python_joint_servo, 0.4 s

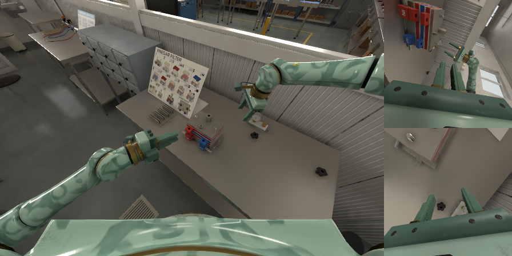R joints 105 40 -121 87 -97 66 -72, 543 -240 164, 13 13 -98, 99 8 14, 60. L joints 6 46 -37 134 -147 25 -93, 374 63 212, 56 -81 -18, 18 -9 98, 13. Torso joints 412. Base. Head 0 52. Camera 118 0 592, 61 0 -79, 0 -100 0
right.servo_j([1.832, 0.703, -2.113, 1.511, -1.686, 1.153, -1.249])
right.gripper.move(0.060)
left.servo_j([0.107, 0.809, -0.638, 2.347, -2.560, 0.441, -1.615])
left.gripper.move(0.013)
torso.move(0.412)
base.move(0.000, 0.000, 0.000)
head.move(-0.001, 0.909)

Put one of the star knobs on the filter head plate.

right.servo_j([1.743, 0.753, -2.212, 1.394, -1.688, 1.173, -1.820])
